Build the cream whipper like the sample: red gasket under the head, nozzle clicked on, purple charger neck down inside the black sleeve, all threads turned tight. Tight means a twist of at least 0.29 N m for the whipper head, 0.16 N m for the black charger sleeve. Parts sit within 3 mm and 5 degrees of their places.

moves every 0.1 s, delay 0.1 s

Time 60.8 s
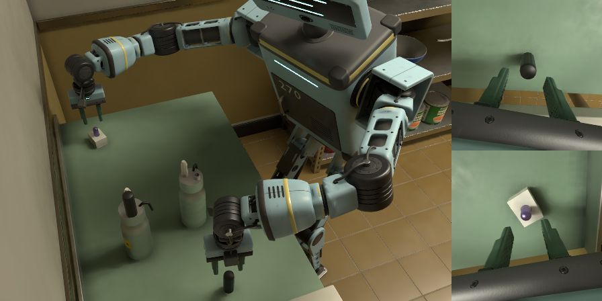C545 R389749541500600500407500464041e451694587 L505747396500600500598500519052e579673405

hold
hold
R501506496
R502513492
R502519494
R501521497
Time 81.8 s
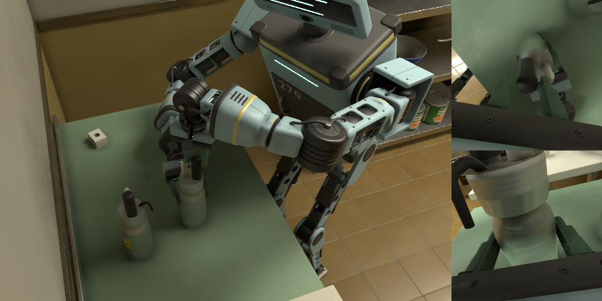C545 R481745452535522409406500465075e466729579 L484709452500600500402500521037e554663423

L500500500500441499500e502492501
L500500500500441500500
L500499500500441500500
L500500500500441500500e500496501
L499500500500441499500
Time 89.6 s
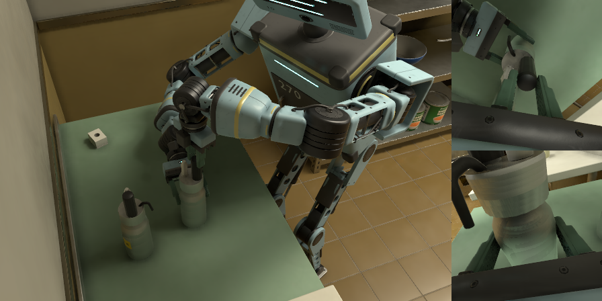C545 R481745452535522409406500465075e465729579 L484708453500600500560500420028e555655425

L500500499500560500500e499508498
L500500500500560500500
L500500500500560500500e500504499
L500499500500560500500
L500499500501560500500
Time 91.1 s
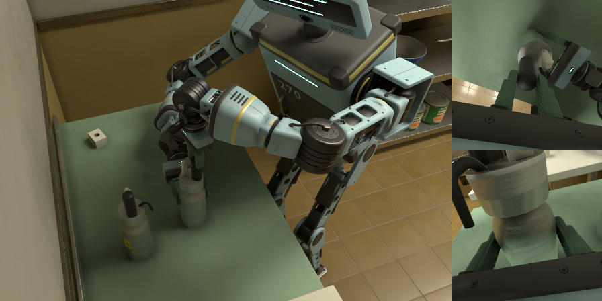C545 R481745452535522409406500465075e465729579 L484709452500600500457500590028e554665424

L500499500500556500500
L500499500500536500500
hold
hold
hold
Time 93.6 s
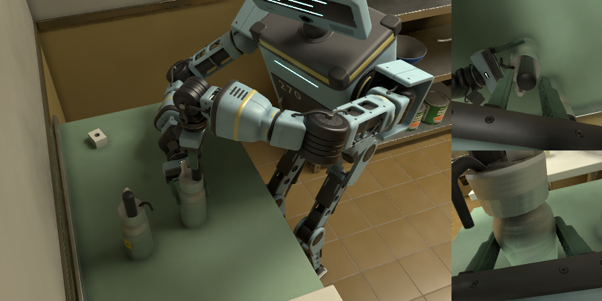C545 R481745452535522409406500465075e465729579 L484708453500600500491500400038e555658424

L500501500500471499500
L499500500500497500500
L499500499500527500500
L500500499500549500500e499505499
L500500499500558500500
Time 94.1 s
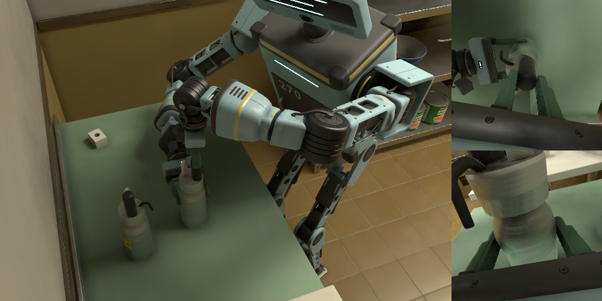C545 R481745452534522409406500465075e465729579 L484708453500600500499500400028e555658424

L500500500500560501500e499504499
L499500500500560500500
L499500500500560500500
L500499500500560501500e499504499
L500499500500560501500
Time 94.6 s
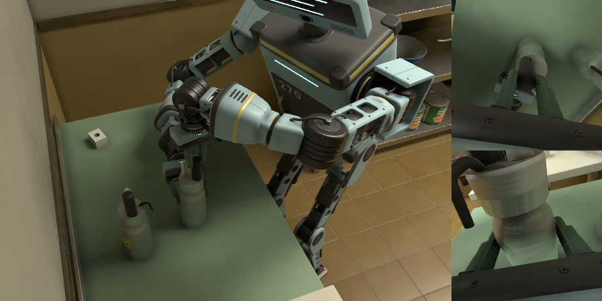C545 R481745452535522409406500465075e466729579 L484708452500600500410500456028e554661424

L500499500500560501500
L500499500500560500500e499504500
L500499500501560500500
L500499500501559500500e501503499
L500499500500559501500
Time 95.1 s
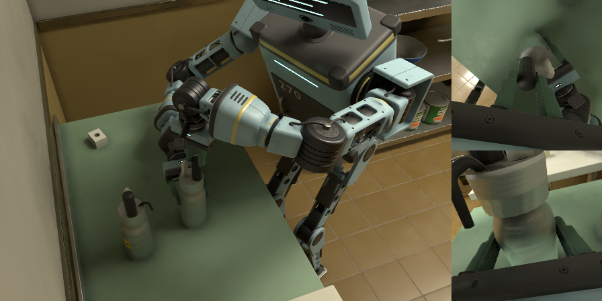C545 R481745452535522409406500465075e465729579 L484708452501600500421501561028e554664424

L500499500500557501500e501501499
L500499500500545500500
L500499500501531500500
L500499500501524500500
L501499500501521500500
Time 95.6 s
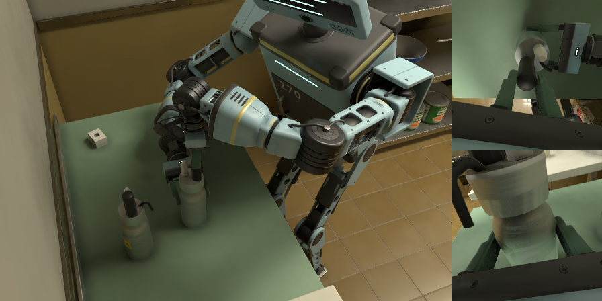C545 R481745452534522409406500465075e465728579 L483708452500600499490501600028e554665424

L501499500501513500500
L501499500501505500500
hold
L500499501
R500500500500500500500
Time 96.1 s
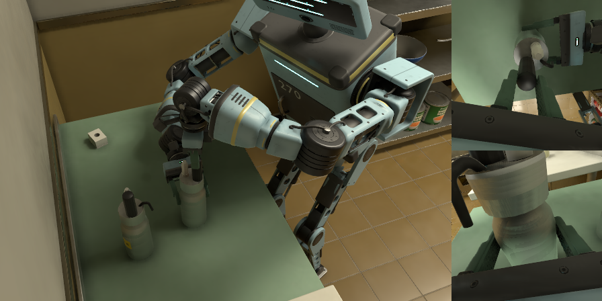C545 R481745451534522409406500465075e465728579 L484708452500600499506501600028e554666423

hold
hold
hold
R500500500500500500510 L500499500501501500510
R500500500500500500508 L500499500501501500507
hold
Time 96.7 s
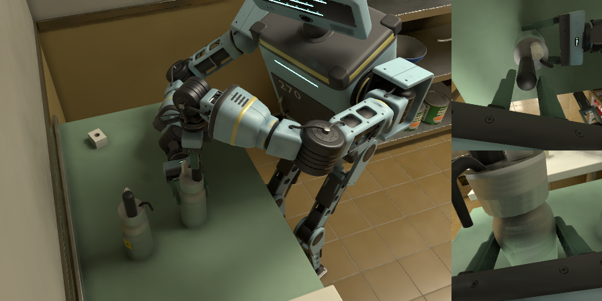C545 R481745452534522408406500465082e465728579 L484708452500600500507500600036e554666423

hold
R500500500500500500515 L500500500500500500505
R497499508501499500500 L500492500
R493497519 L501482500
R487494531 L511475496
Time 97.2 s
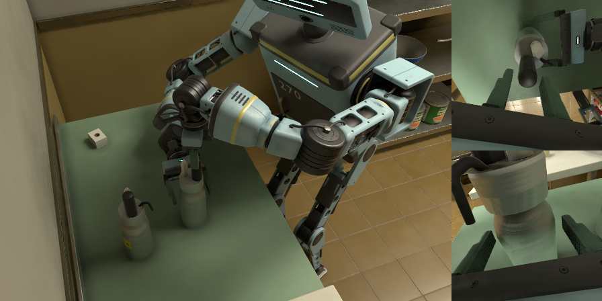C545 R480745454535523409406500465098e465728580 L484706452500600500507500600040e554665423

R484491540 L525473491
R484489545 L536477485
R485489544 L541485483e534492475
R487491536 L536492484
R490493526 L526494489
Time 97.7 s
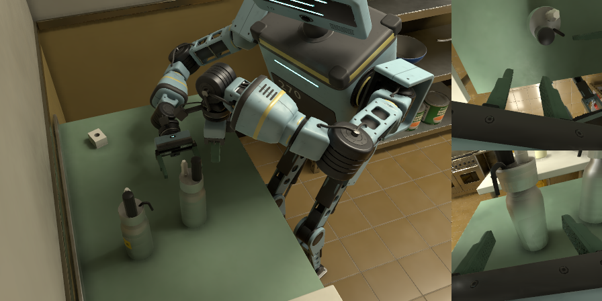C545 R472740476534523409406500465098e466724600 L499694446499600500507500600040e565660415

R494497514 L514497494
R498499505
hold
hold
hold
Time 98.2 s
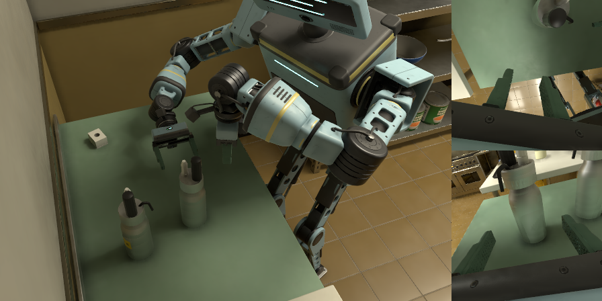C545 R470739481535522409406500465098e467722607 L504693444500600500507500600040e571660411

hold
L500501500
hold
L500501500
hold
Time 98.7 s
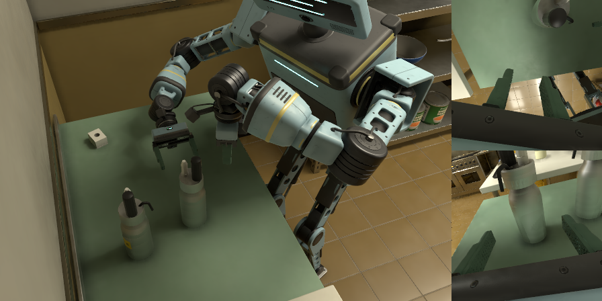C545 R470739481535522409406500465098e467722607 L504693444500600500507500600040e571660411

hold
hold
hold
hold
hold
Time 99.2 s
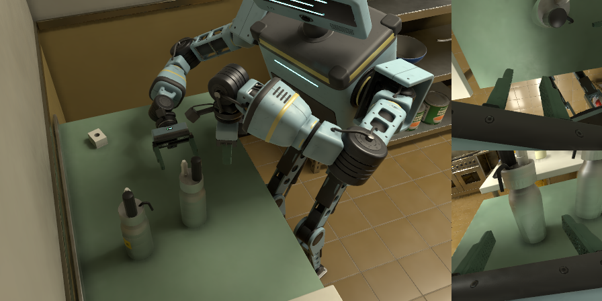C545 R470739481535522409406500465098e467722607 L504694444500600500507500600040e571660411

hold
hold
hold
hold
hold
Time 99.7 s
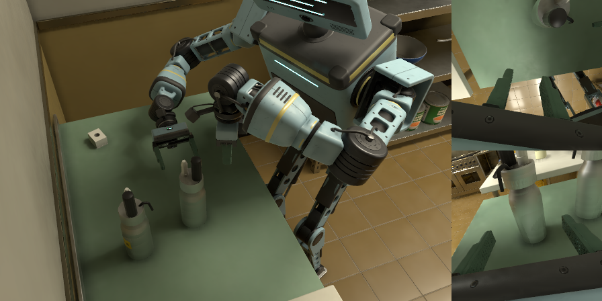C545 R470739481535522409406500465098e467722607 L504694444500600500507500600040e571660411

done
